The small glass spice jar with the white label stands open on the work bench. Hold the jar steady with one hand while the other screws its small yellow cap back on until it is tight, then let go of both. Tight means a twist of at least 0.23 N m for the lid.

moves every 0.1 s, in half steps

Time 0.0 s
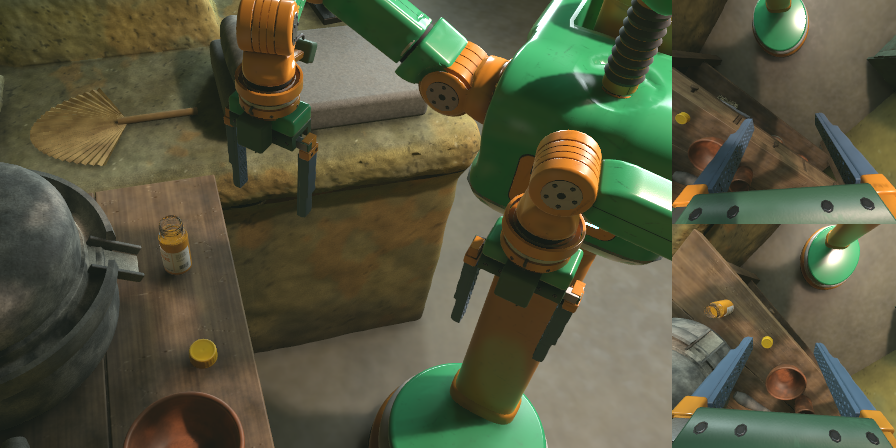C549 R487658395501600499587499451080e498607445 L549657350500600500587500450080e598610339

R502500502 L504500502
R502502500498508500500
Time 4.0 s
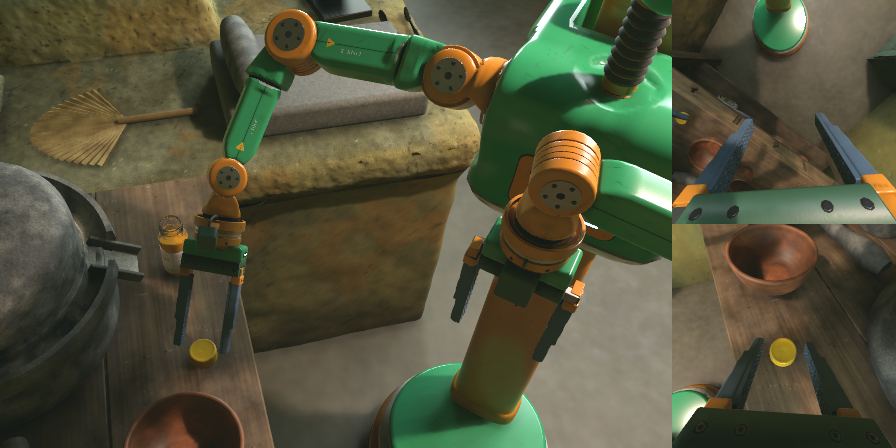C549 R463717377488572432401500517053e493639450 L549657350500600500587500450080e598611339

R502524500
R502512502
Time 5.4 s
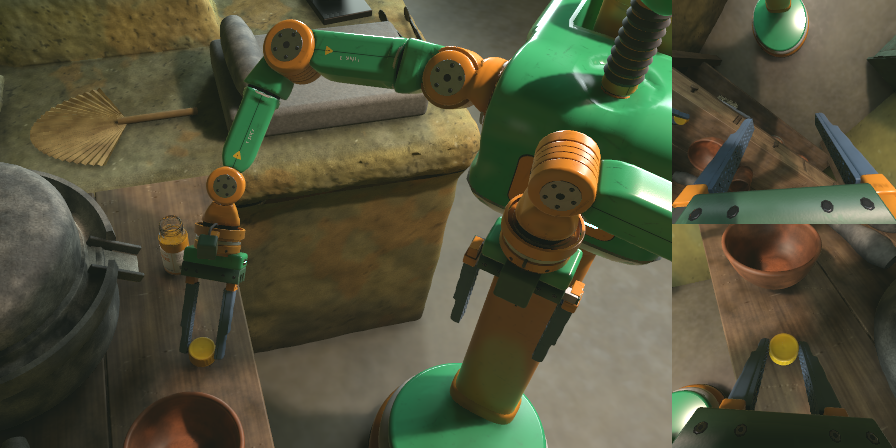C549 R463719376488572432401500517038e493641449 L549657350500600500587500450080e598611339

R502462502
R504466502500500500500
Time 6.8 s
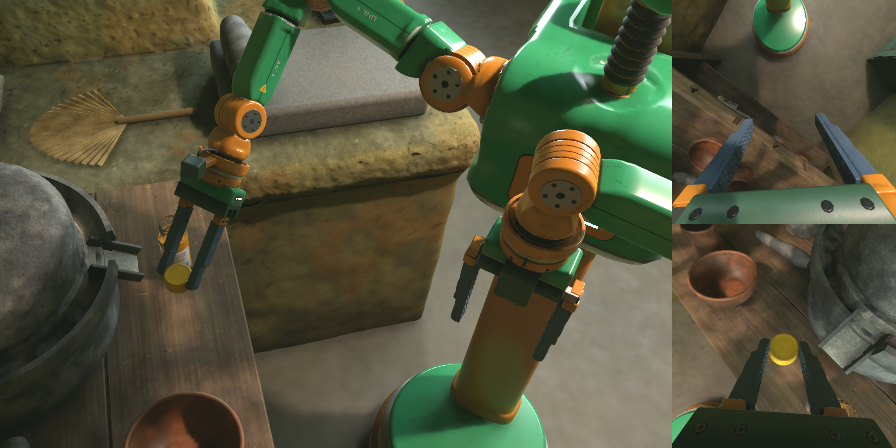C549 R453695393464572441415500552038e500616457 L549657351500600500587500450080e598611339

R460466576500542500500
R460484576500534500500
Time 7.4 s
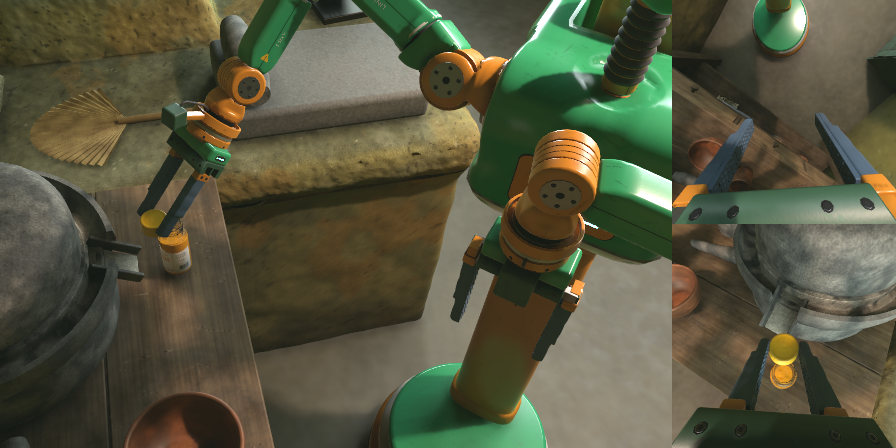C549 R443692412449572453433500574038e504612461 L549657351500600500587500450080e598611339

hold
hold
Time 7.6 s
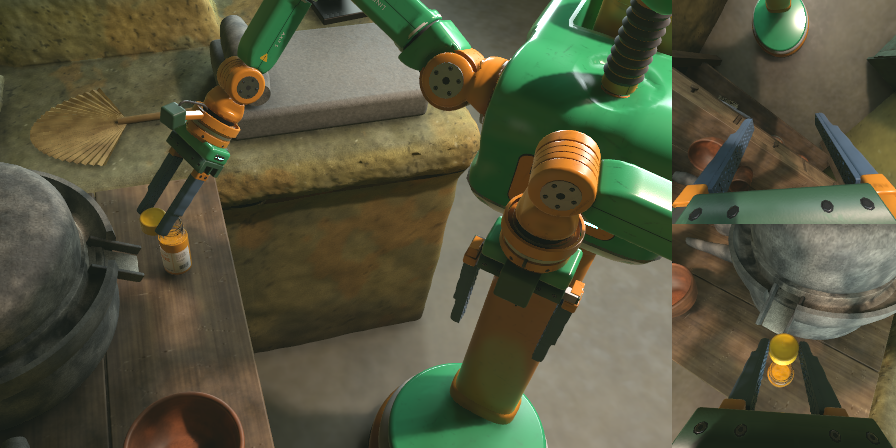C549 R443692413448572454433500575038e504612461 L549657350500600500587500450080e598611339

hold
R509502507
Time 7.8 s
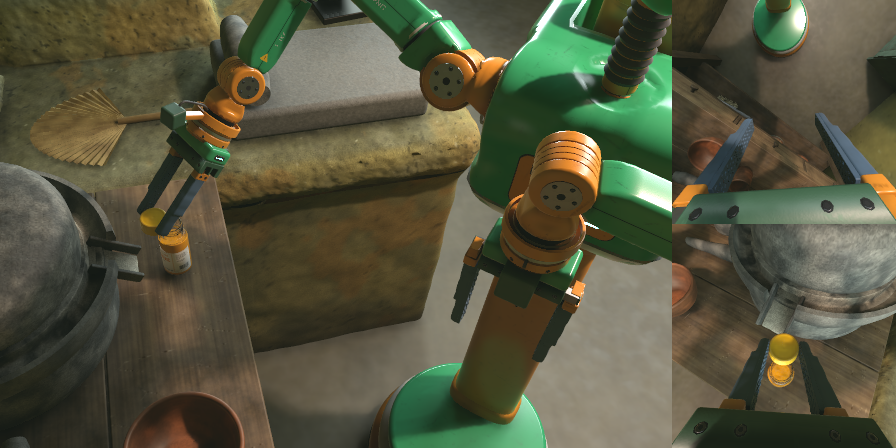C549 R443692413448572454433500575038e504612461 L549657350500600500587500450080e598611339

R517504513
R519504514
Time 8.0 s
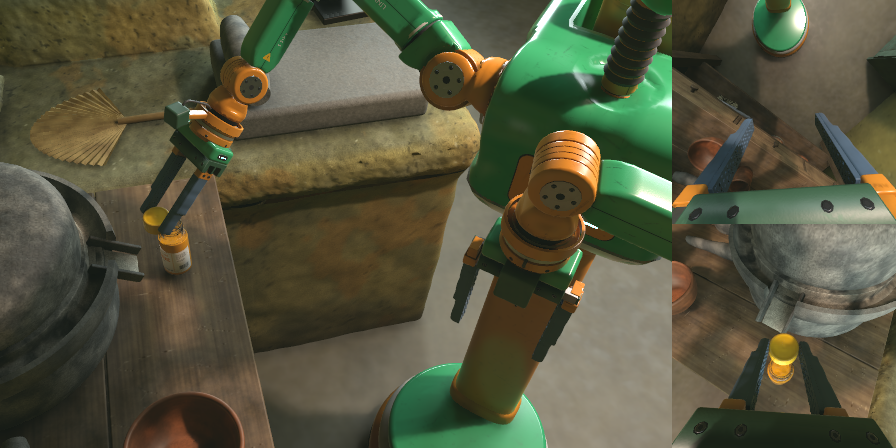C549 R444693414448572454433500575038e505612462 L549657350500600500587500450080e598611339

R519504514
R515504511
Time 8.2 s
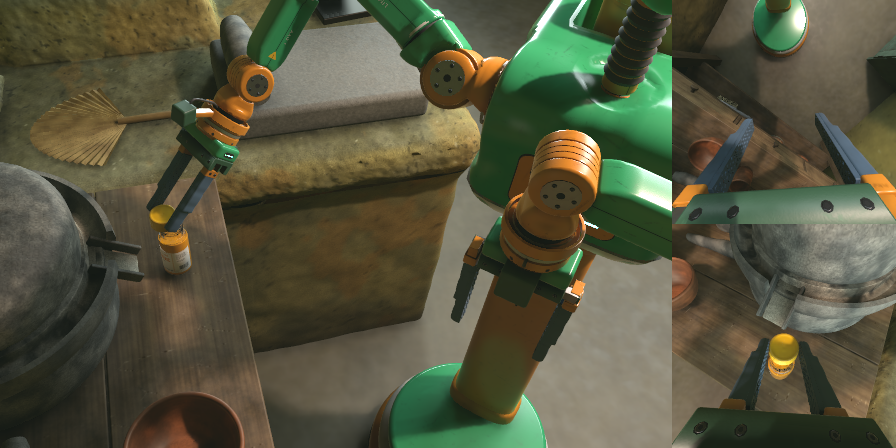C549 R446693415448572454433500575038e507612463 L549657350500600500587500450080e598611339

R511502507
R506506505
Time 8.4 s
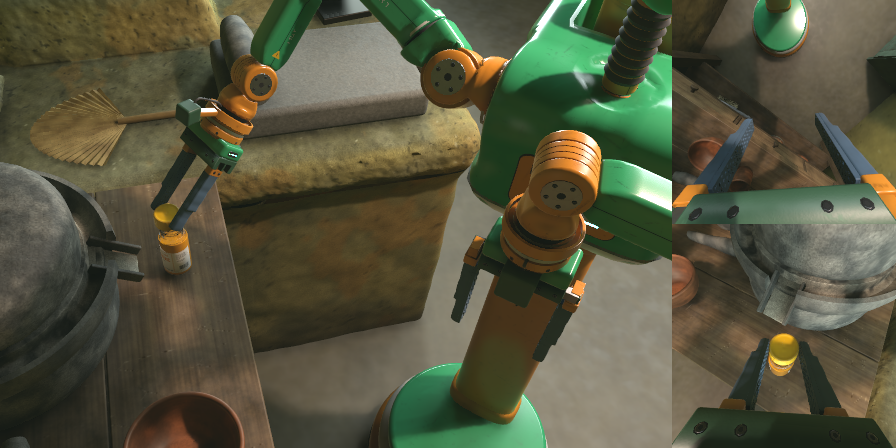C549 R447693416448572454433500575038e507612464 L549657350500600500587500450080e598611339

R504510502
R504512500
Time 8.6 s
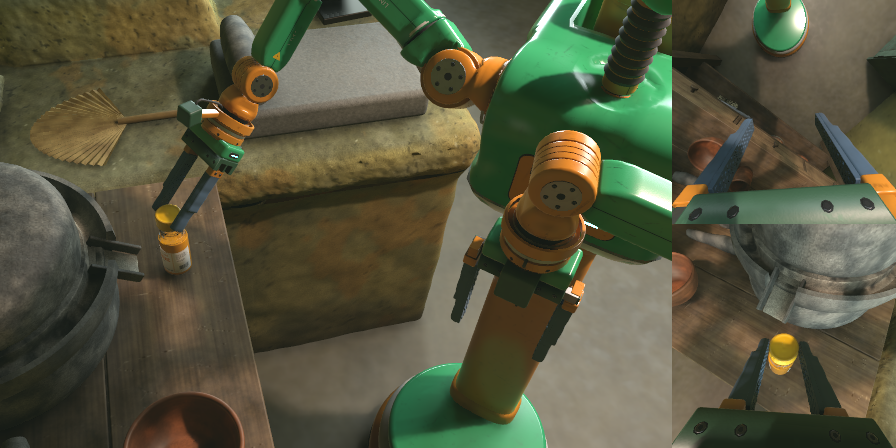C549 R447695417448572454433500574038e507613464 L549657350500600500587500450080e598611339

R502512500
R502510502
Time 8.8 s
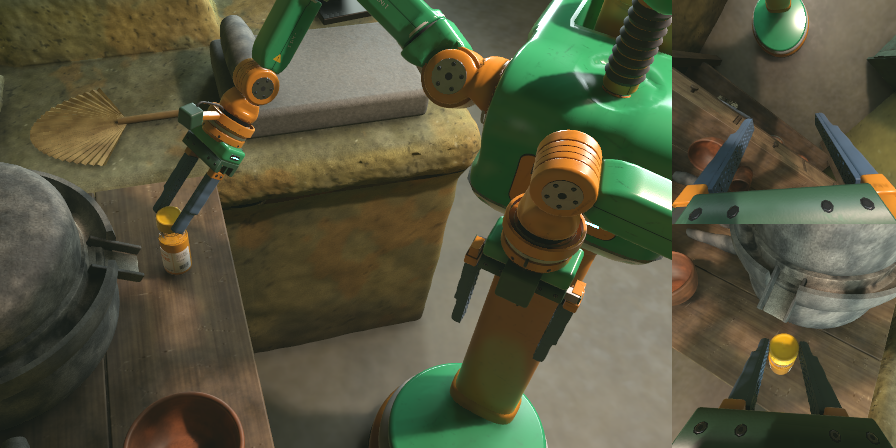C549 R447695416448572453433500575038e507614464 L549657350500600500587500450080e598611339

hold
hold
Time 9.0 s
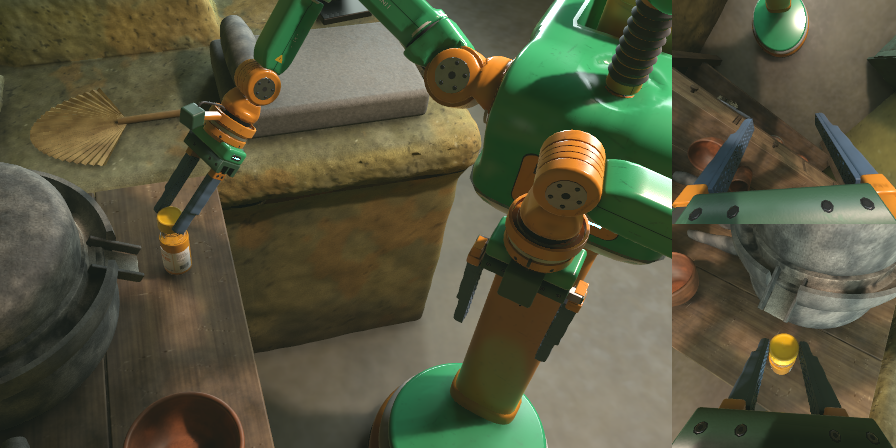C549 R448695416448571453433500575038e507614464 L550657350500600500587500450080e597611339

R500502502
R502494502
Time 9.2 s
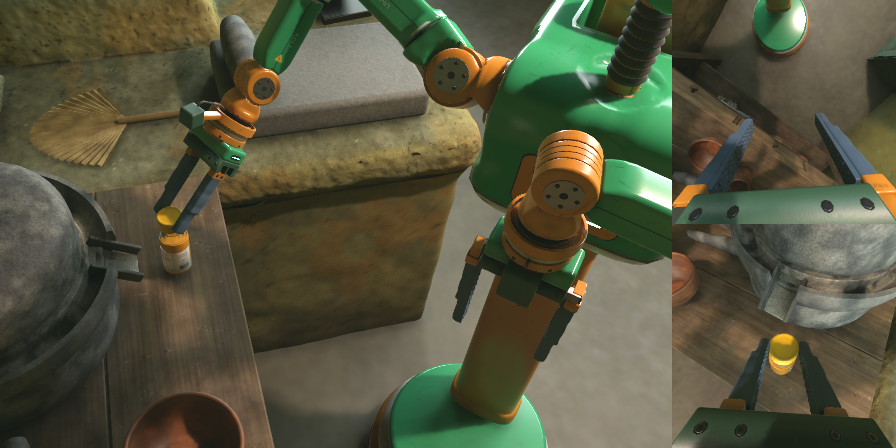C549 R448695416448572453433500575038e507614464 L549657350500600500587500450080e597611339

R500492500
hold
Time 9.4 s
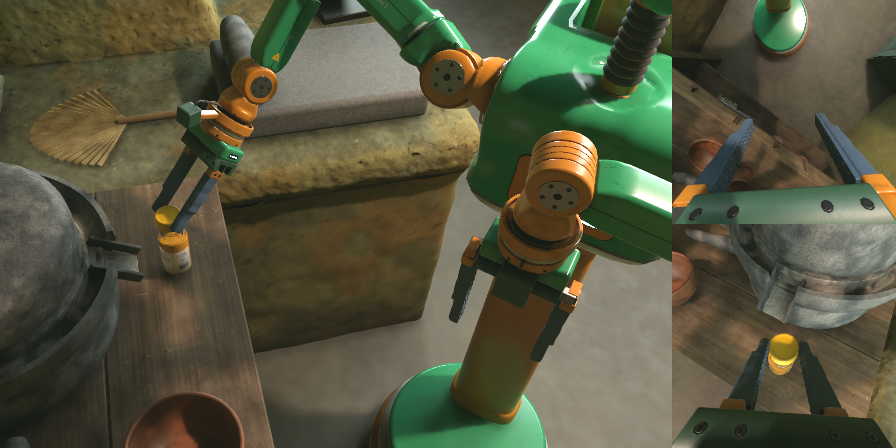C549 R447695416448572454433500575038e507613464 L548657350500600500587500450080e598611339

hold
R506496501
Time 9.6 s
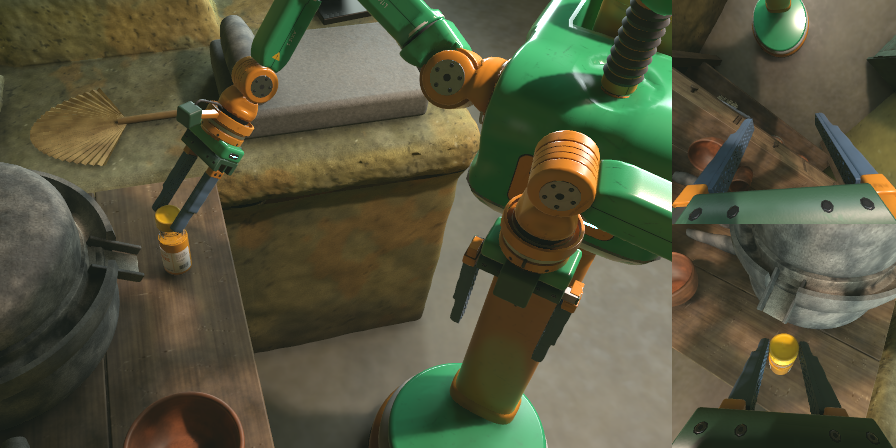C549 R447694416448572454433500575038e507613464 L549657350500600500587500450080e598611339

hold
R502500500
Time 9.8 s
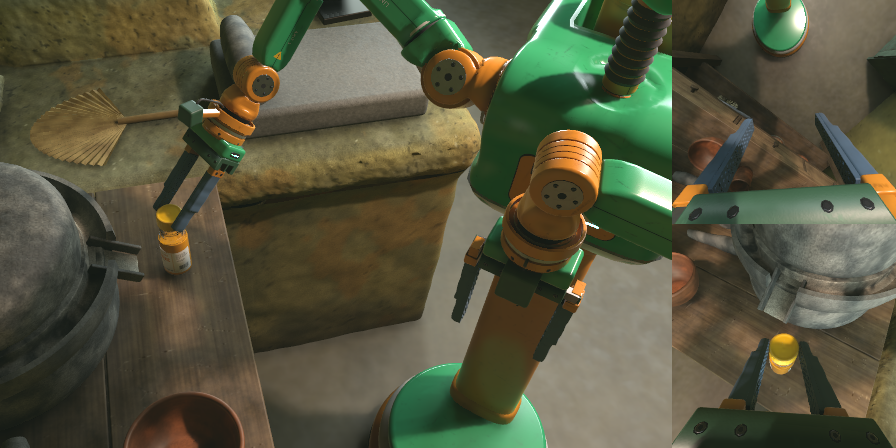C549 R448694416448572454433500575038e507613464 L549657350500600500587500450080e598611339

R502502500
R502504500
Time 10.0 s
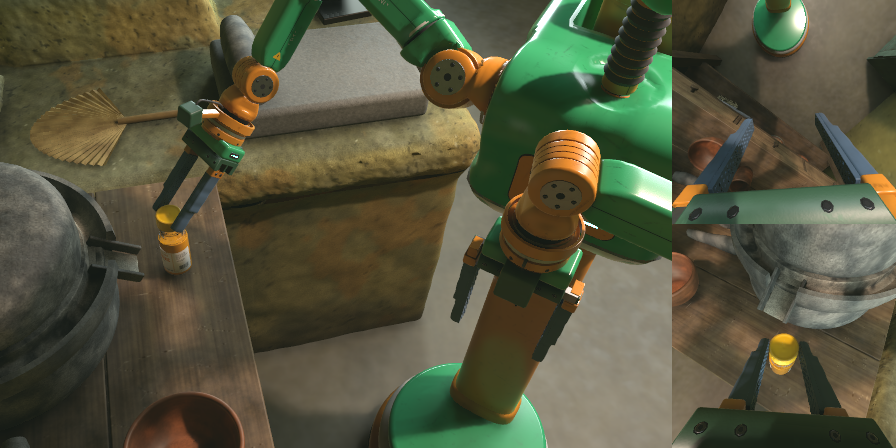C549 R447694416448572454433500575038e507613464 L549657350500600500587500450080e598611339

R502508500
R502512500
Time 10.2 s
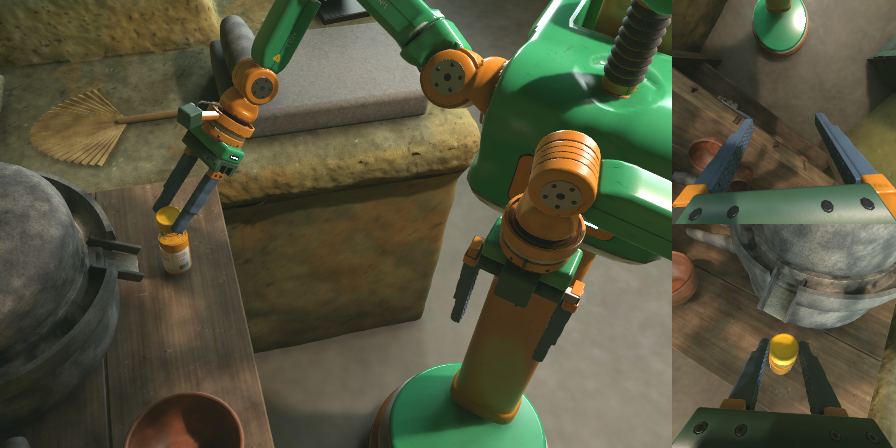C549 R447695416448572454433500574038e507613464 L549657350500600500587500450080e598611339

R502508500
hold
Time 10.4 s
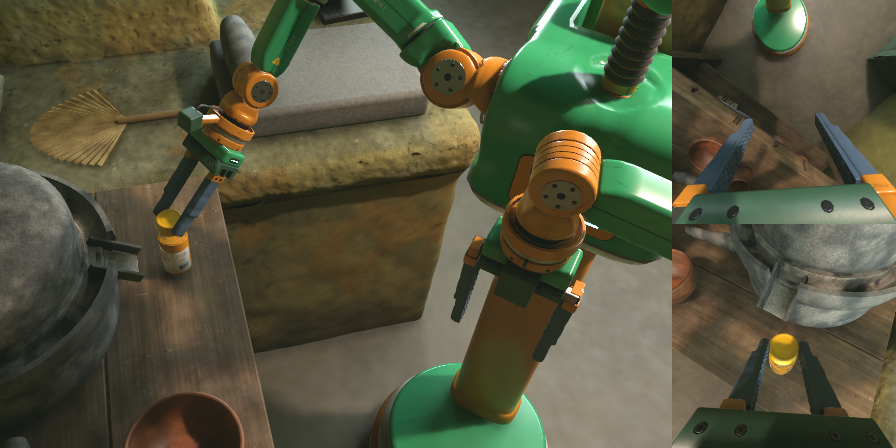C549 R447696416448572454433500574038e506614464 L549657350500600500587500450080e598611339

hold
R504502500
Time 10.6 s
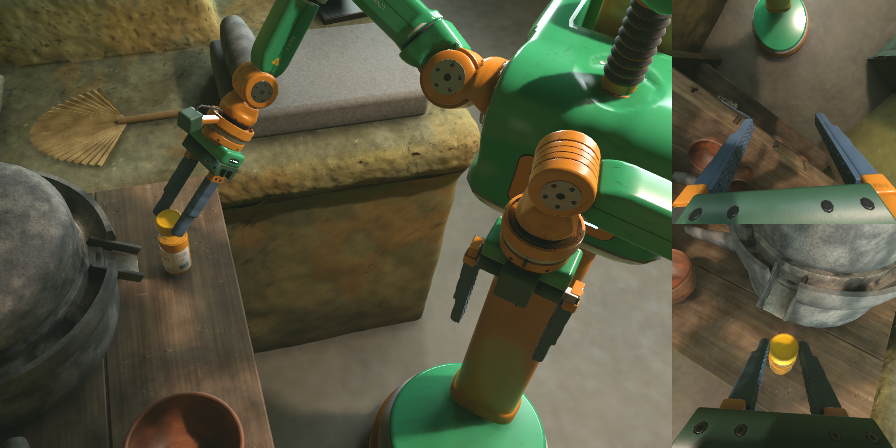C549 R447696416448572454433500575038e506614463 L549657350500600500587500450080e598611339

R504506500
R502506500
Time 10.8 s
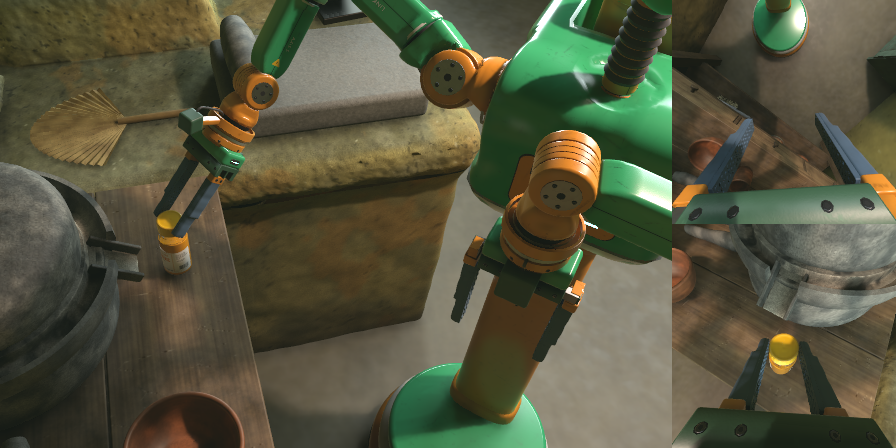C549 R447697416448572454433500575038e506614463 L549657350500600500587500450080e598611339

R502506500500500500524
hold
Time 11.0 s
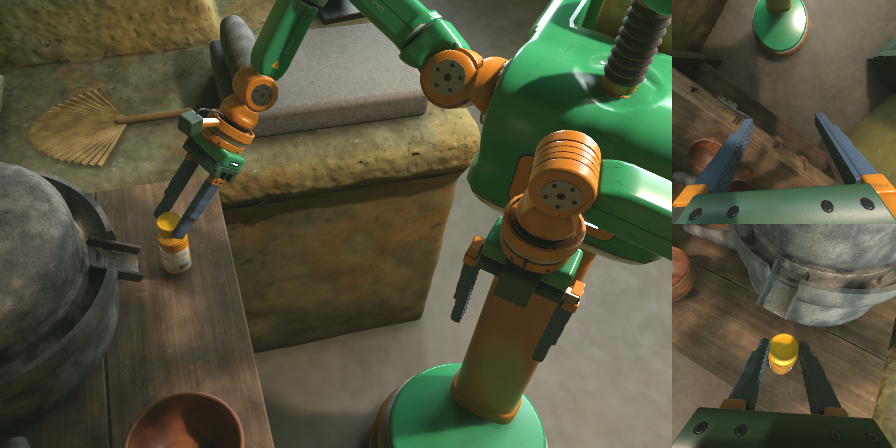C549 R447698416448572454433500575039e505615463 L549657350500600500587500450080e598611339

hold
hold
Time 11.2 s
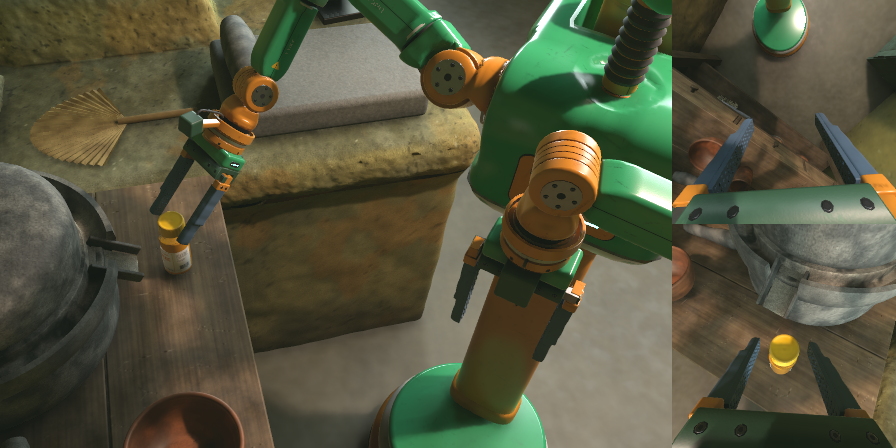C549 R447698416448572454433500575062e505615463 L549657350500600500587500450080e598611339

hold
R502502500496500504500
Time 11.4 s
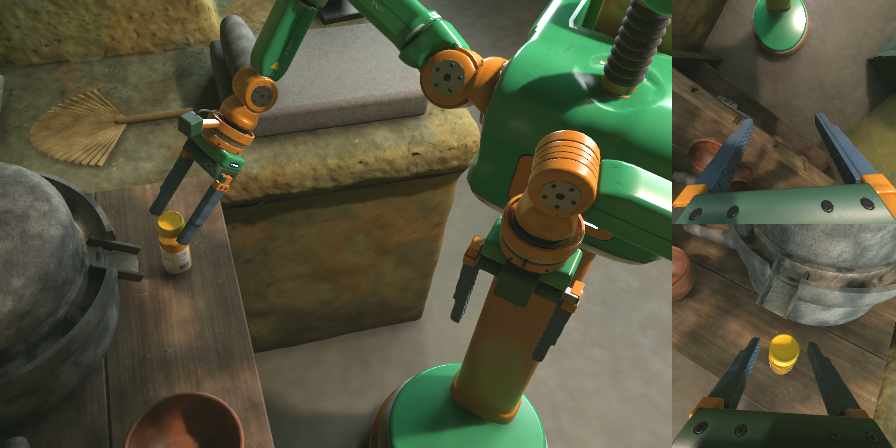C549 R447698416448572454433500575062e505615463 L549657350500600500587500450080e598611339

R500508500493502509500
R498518500489504515500
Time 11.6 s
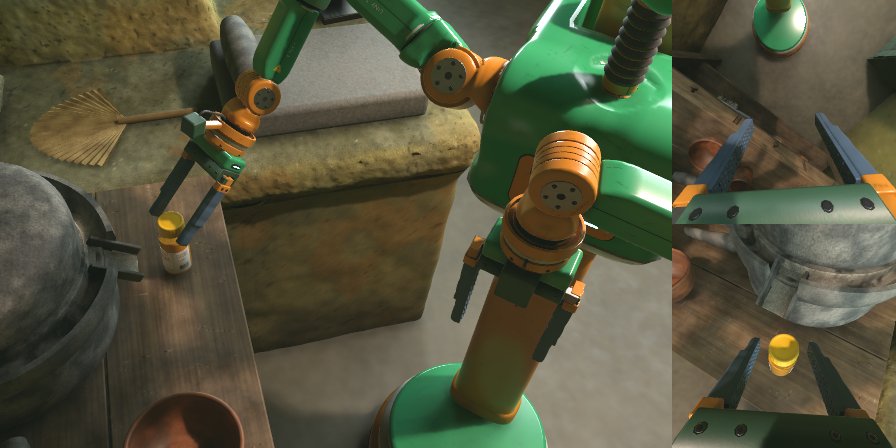C549 R447699416446569452434500575062e505617464 L549657350500600500587500450080e598611339

R496526498484506521500
R496534496476508530500
